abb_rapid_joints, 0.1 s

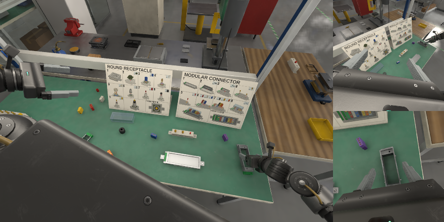R joints 27 38 -57 89 -27 -38 -115, 545 -234 68, 51 23 -83, 40 -92 0, 75. L joints 69 130 -90 131 -12 23 -113, 306 508 474, 77 -41 -49, -53 -84 -13, 110. Torso joints 940. Base. Head 27 54. Camera 115 33 826, 52 27 -81, 45 -89 0
T_ROB_R: MoveAbsJ [27.4,38.1,-57.3,88.9,-26.7,-37.6,-115.1], vmax, fine, tool0;
T_ROB_R: g_MoveTo 75.0;
T_ROB_L: MoveAbsJ [69.3,130.0,-90.5,131.5,-11.8,22.7,-113.3], vmax, fine, tool0;
T_ROB_L: g_MoveTo 110.0;
Set_torso [939.9];
Set_base [0.0,0.0,0.0];
Set_head [26.9,54.0];

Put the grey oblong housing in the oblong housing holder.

T_ROB_R: MoveAbsJ [26.7,36.7,-58.6,84.7,-23.3,-35.1,-118.1], vmax, fine, tool0;
T_ROB_R: g_MoveTo 61.0;
